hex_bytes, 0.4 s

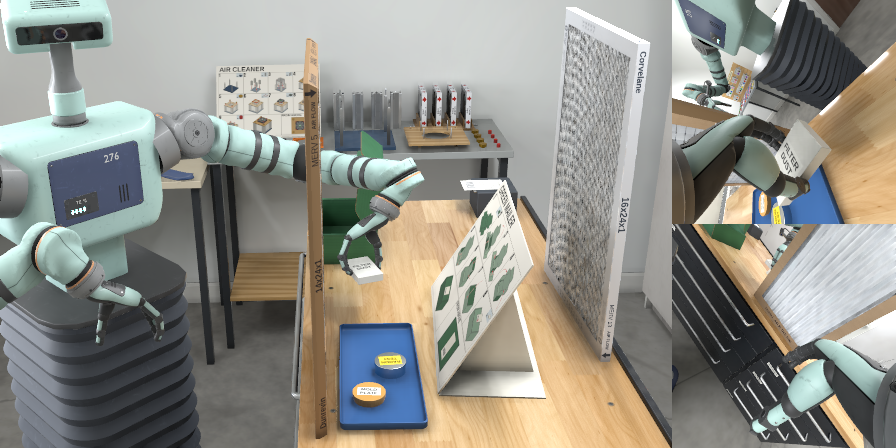R -359 700 1200, 0 100 0, 97 0 23, 80, tips 13 -7 104, 18 85 105, 3 86 106. L 40 747 1543, 7 96 -27, 95 2 32, 49, tips 13 -7 104, 18 -69 105, 3 -70 105. Base. Camera 1821, -1 39 92, 100 2 0

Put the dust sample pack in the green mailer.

7FB801802800800800025800800800800800800800800800B9D7605A37077D7475927800800800800800800800800800800800800
